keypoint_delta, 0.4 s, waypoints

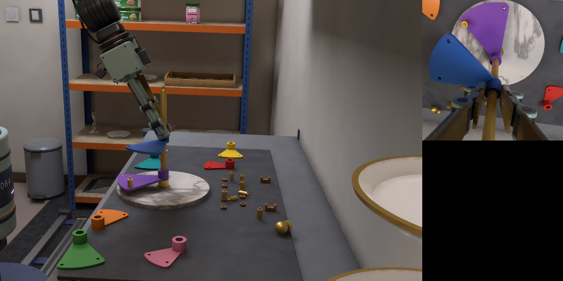R -123 322 1214, 47 88 -2, 4 0 100, 27. Base. Camera 1293, 1 28 96, 100 -3 0

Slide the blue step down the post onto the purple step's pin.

R499547500502500528499500473 B500500500
